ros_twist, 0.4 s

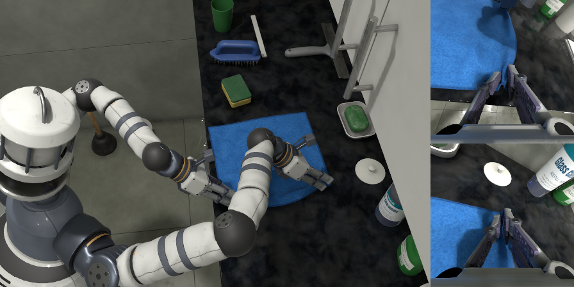R 562 -440 923, 39 -63 -67, -55 -74 38, 6. L 375 -275 923, 38 -65 -66, -59 -72 37, 20. Camera -22 -597 1972, 40 36 -84, 64 -77 -3

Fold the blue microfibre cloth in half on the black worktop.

right_twist: {linear: {x: 0.001, y: 0.002, z: -0.003}, angular: {x: -0.03, y: 0.01, z: -0.01}}
right_gripper: {position: 0.001}
left_twist: {linear: {x: 0.002, y: 0.003, z: -0.004}, angular: {x: -0.03, y: -0.01, z: 0.00}}
left_gripper: {position: 0.013}
